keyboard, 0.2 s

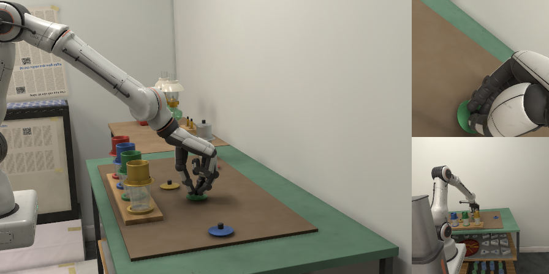R -42 443 1383, -1 100 0, 96 1 29, 2, tips 21 53 177, 34 76 179, 9 77 178, -14 58 84, -30 57 76. Base. Camera 1270, -1 21 98, 100 3 0

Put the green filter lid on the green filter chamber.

> a3 r30 w1 x2 ring -1 0 -1
